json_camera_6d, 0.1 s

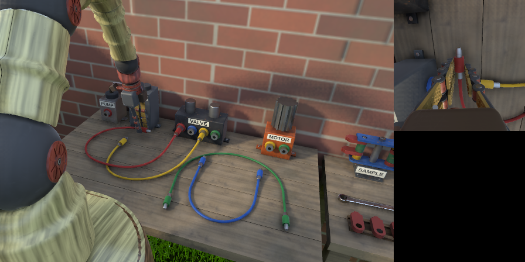R -222 -19 1182, 5 78 63, -31 61 -73, 18. Base. Camera 693, 4 -84 -54
{"arm": {"position": [-0.222, -0.019, 1.182], "rotation": [0.950, 0.157, -0.270, -0.308, 0.612, -0.728], "gripper": 0.018}, "base": [0.000, 0.000, 0.000]}

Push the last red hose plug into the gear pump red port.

{"arm": {"position": [-0.242, -0.041, 1.150], "rotation": [0.981, 0.090, -0.172, -0.190, 0.623, -0.758], "gripper": 0.009}, "base": [0.000, 0.000, 0.000]}
